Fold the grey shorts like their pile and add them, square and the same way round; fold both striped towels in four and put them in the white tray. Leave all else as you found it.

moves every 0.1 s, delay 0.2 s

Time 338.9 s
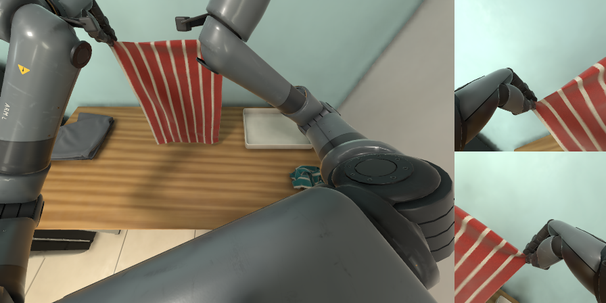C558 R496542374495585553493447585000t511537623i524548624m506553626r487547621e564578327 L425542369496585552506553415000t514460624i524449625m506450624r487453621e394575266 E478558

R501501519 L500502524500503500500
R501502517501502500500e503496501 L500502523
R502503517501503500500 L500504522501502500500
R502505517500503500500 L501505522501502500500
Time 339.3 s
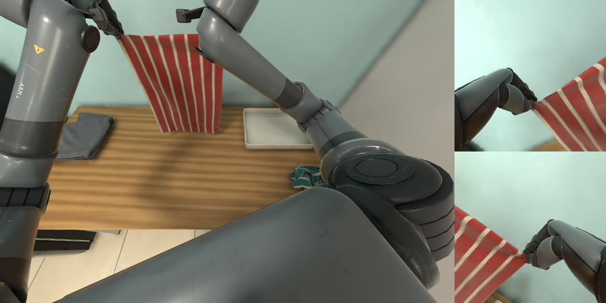C558 R496542382497585553496447585000t511537623i524548624m506553626r487547621e564576327 L425542379498585552504552415000t514460624i524449625m506450624r487453621e397572271 E478558

R502507515 L501507521500502500500
R501508513500502500500 L500508519500502501500
R501509510 L500509513501502501500
R501509505500502500500 L500510507
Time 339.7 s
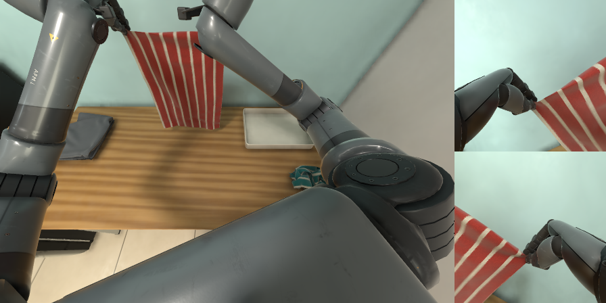C558 R497544389499585553499447585000t511537623i524548624m506553626r487547621e564576327 L425544389500585552501552415000t514460624i524449625m506450624r487453621e400570275 E478558

R501510499 L500511500500501500500
R501512494 L499512494499500500500
R501513488499500500500 L499513488499500500500
R501514484498500500500 L500514484498500500500
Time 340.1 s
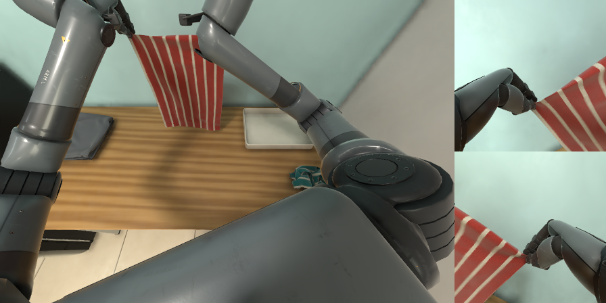C558 R497547390500585553501447585000t511537623i524548624m506553626r487547621e564577327 L425547391500585553499553415000t514460624i524449625m506450624r487453621e401571275 E478558

R500514482 L499516482
R500515481498500499500 L499516481499500500500
R500514482 L499516482498500500500
R501514483498500500500e505506494 L499515483497500500500
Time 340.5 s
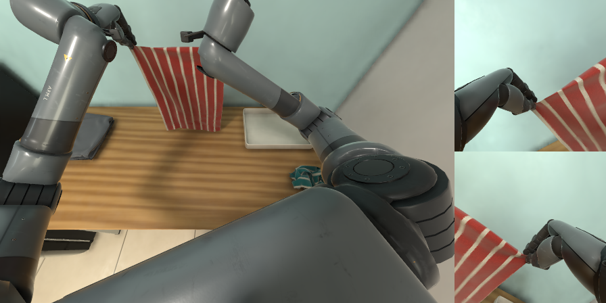C558 R497553384500586551501449586000t511537623i524548624m506553626r487547621e566582324 L425553385500586551499551414000t514460624i524449625m506450624r487453621e398576270 E478558

R501514483497500500500e505506495 L499515483497500500500
R501514483497500500500e503507494 L500515482497500500500e492507484
R501513482497500500500 L499515481497500500500
R500513481497500500500 L498515481497500500500
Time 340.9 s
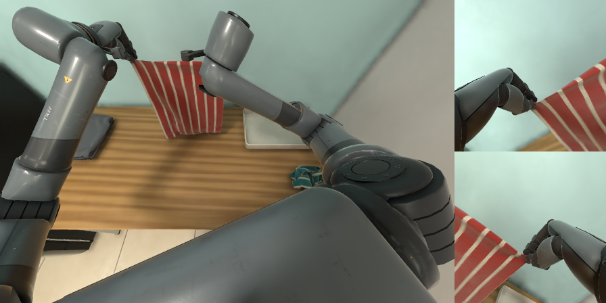C558 R497561375500588548501452588000t511537623i524548624m506553626r487547621e568586320 L425560376500588548499548412000t514460624i524449625m506450624r487453621e395582262 E478558

R500513481497500500500 L499515481497500500500
R501514482497501499500 L499515481497500500500
R501515481497500499500 L499516481496500500500
R501516481496500500500 L499517481496500500500
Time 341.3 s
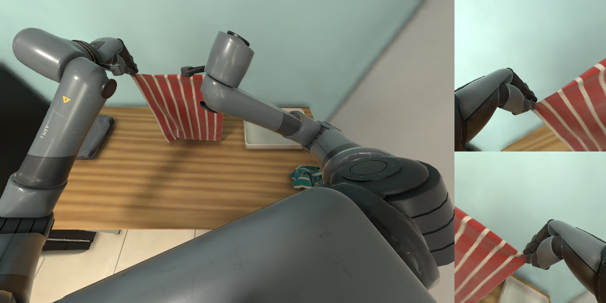C558 R497567367500590545501455589000t511537623i524548624m506553626r487547621e569590317 L425567368501589545499545411000t514460624i524449625m506450624r487453621e393586255 E478558

R500517482495500500500 L499518481496500500500
R500517482495500500500 L499518481495500501500
R500517482495500500500 L499519481494500501500
R501519482495500499500e504507492 L500520482494500500500
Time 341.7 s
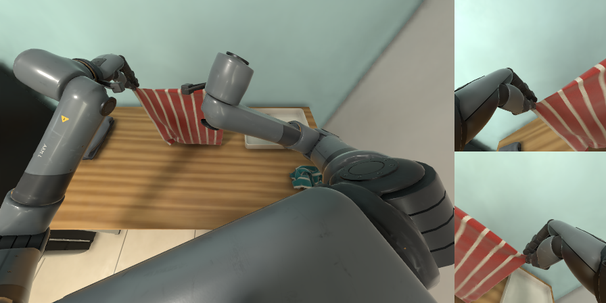C558 R497574360500592540501460592000t511537623i524548624m506553626r487547621e569593315 L425573361501591541499541409000t514460624i524449625m506450624r487453621e392588250 E478558

R501519482495500499500e501511489 L500521482495500500500
R500519481495500500500e486529474 L500521481495500500500
R500519481495500500500e480535465 L499521480495500500500
R500520481495501500500e488525469 L498521480495500500500
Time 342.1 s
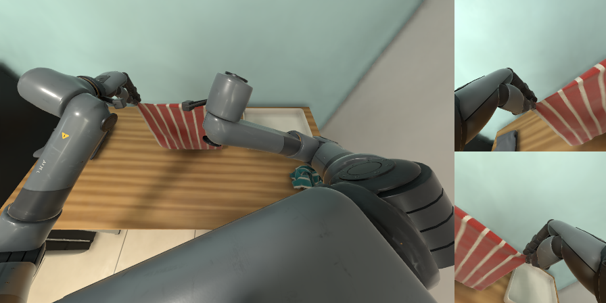C558 R497583350500594533501467594000t511537623i524548624m506553626r487547621e567602306 L425583351500594533499533406000t514460624i524449625m506450624r487453621e390592241 E478558

R501520481496501500500e496517475 L499521481495500500500
R501520482496500499500e497515476 L500521482494500500500
R501520483495500499500e496515473 L500522482494500500500
R500519482495500500500e497514471 L499521481495500500500
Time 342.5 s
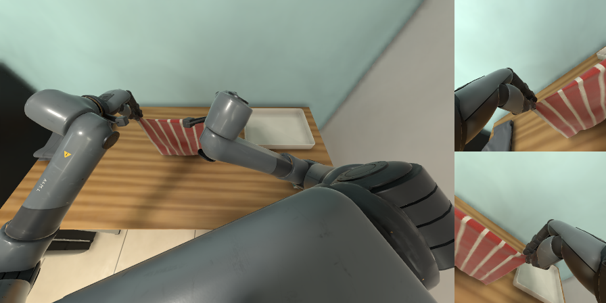C558 R497591343500596527502473596000t511537623i524548624m506553626r487547621e564610297 L425590344500596528499528404000t514460624i524449625m506449624r487453621e391593235 E478558

R500519481496500500500e498513469 L499521480496500500500
R500519481496500500500e499511468 L499521480496500500500
R501520482496500500500e500509467 L499521481496500501500
R501520482496500499500e500508466 L500521481496500501500
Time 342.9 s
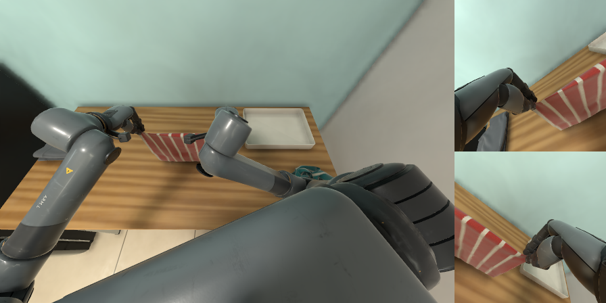C558 R497601334500598520501480598000t511537623i524548624m506553626r487547621e562617280 L425600335501598520499520402000t514459624i524449625m506449625r487453621e390595224 E478558

R501519483496500500500e500506466 L500521482495500500500
R500519483497500500500e501504467 L499520482496500500500
R500517484497500499500e505502475 L499518483496501500500
R500516485497499500500 L499517485496500500500
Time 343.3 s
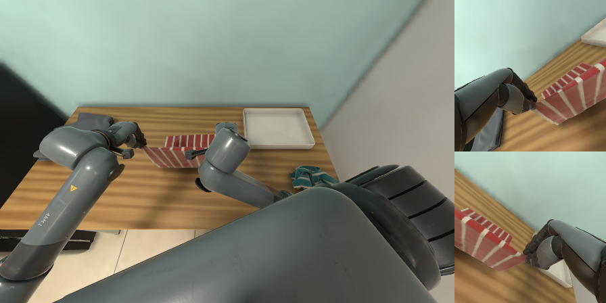C558 R496608326500599514501486599000t511537623i524548624m506553626r487547621e562619269 L425608327500599515499515401000t514459624i524449625m506449625r487453621e391596218 E478558

R500513489497499500500e511498492 L499514488497500500500
R501511491498500500500e510498499 L500512490
R501508494e509498503 L500508493498500500500
R500505496499500500500e508498506 L500505495
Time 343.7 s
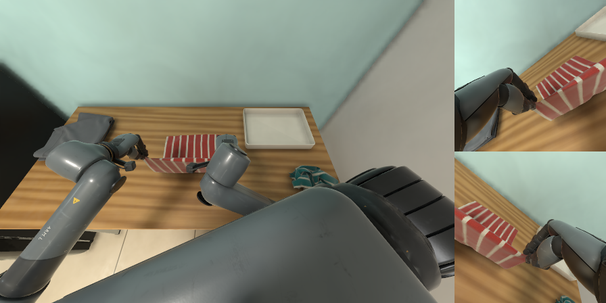C558 R496615320500599510501490599000t511537623i524548624m506553626r487547621e565619261 L425615321500599510499510401000t514459624i524449625m506449625r487453621e391596212 E478558

L499503498
R501501500
hold
hold
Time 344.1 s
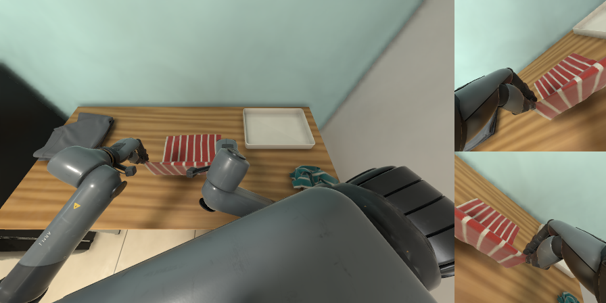C558 R496617318500600509501491600000t511537623i524548624m506553626r487547621e568618262 L425617319500600509499509400000t514459624i524449625m506449625r487453621e392596209 E478558

hold
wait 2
R500500502 L499501502
R500500505e494502496 L499502504
R499500510e491502494 L499503507
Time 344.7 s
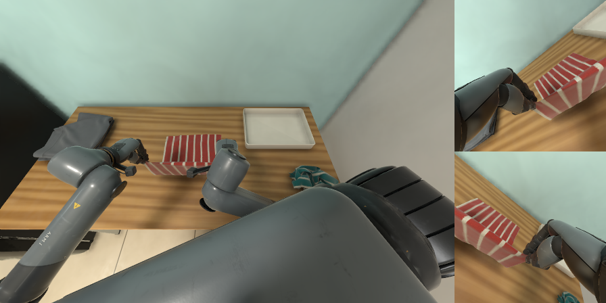C558 R496617318500600509501491600000t511537623i524548624m506553626r487547621e568618262 L425617319500600509499509400000t514459624i524449625m506449625r487453621e392596209 E478558

R499501514499499500500e490502497 L498503511
R498502517e489502497 L498505514499499500500
R498504519e490502501 L498507516
R498505521500499499500 L497507518
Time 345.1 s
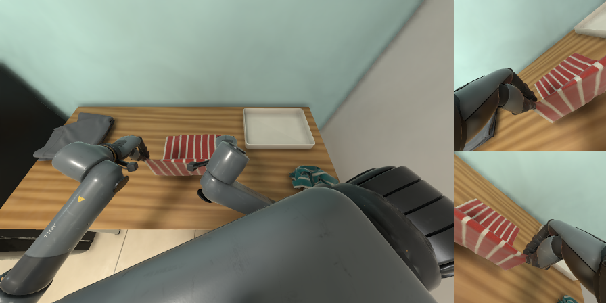C558 R496618323500600508501492600000t511537623i524548624m506553626r487547621e563619260 L424619323500600508500508400000t514459624i524449625m506449625r487453621e392597214 E478558

R498505522 L497508519499499500500
R498506522500499500500 L498510519
R498507522499499500500 L498511518
R498509521 L497512516499500501500
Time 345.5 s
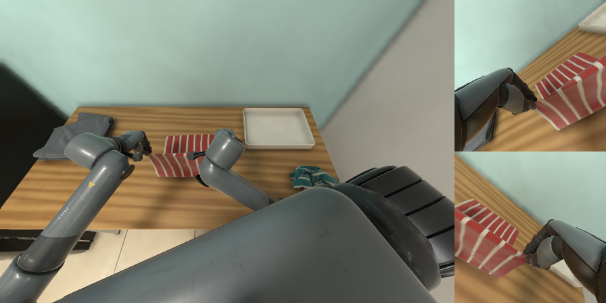C558 R495620331500600507500493600000t511537623i524548624m506553626r487547621e561620262 L423621331500600507501507400000t514459624i524449625m506449625r487453621e393598220 E478558

R498511521 L497513516499499501500
R498513520499499501500 L498515515499499500500
R498514519 L498516515
R498515519499499500500 L498515515499500500500
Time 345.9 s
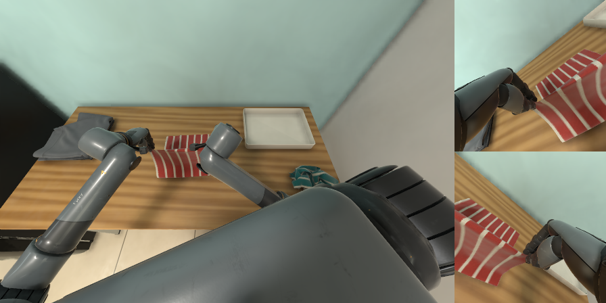C558 R494625341500600505499495600000t511537623i524548624m506553626r487547621e559620267 L422627339500600505502505400000t514459624i524449625m506449625r487453621e395600228 E478558

R498516519 L498516515498499500500
R499516519 L498516515
R499515519499499500500 L498516515
R498515518 L498516514499500500500
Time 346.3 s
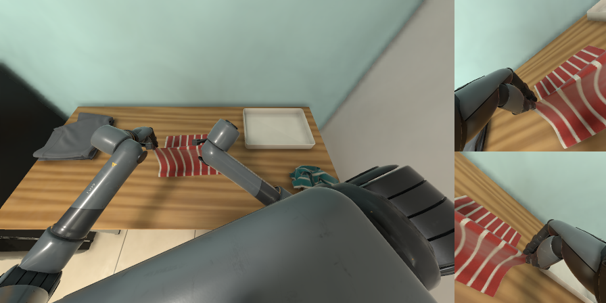C558 R493631348500600504498496600000t511537623i524548624m506553626r487547621e558620269 L421633345500600503503503400000t514459624i524449625m506449625r487453621e396600232 E478558

R498515518e501498511 L498515514
R498515518499500501500 L498515515499499501500
R499516518 L498516515
R499516518499499500500 L498516514499499500500
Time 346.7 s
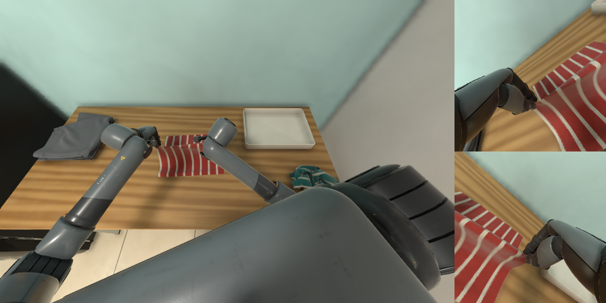C558 R492639357500600501497499600000t511537623i524548624m506553626r487547621e557619274 L421640352500600502503502400000t514459624i524449625m506449625r487453621e400601240 E478558

R498516518 L498515514
R499516517500499500500 L498516513499500500500
R499516517 L498516513
R499516517 L498515514500499500500
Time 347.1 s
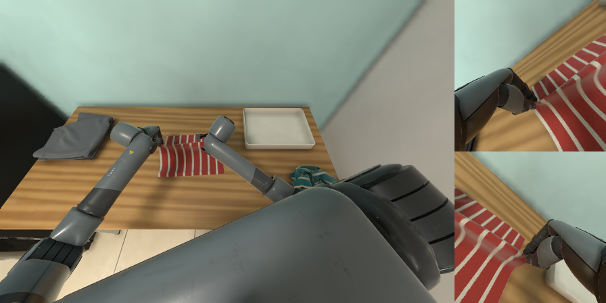C558 R491646364500600500496500600000t511537623i524548624m506553626r487547621e556618278 L420647358500600500504500400000t514459624i524449625m506449625r487453621e403601246 E478558

R498516518 L499515514
R498516517 L498515513
R499515516500499500500 L498515513
R499514515 L499514511
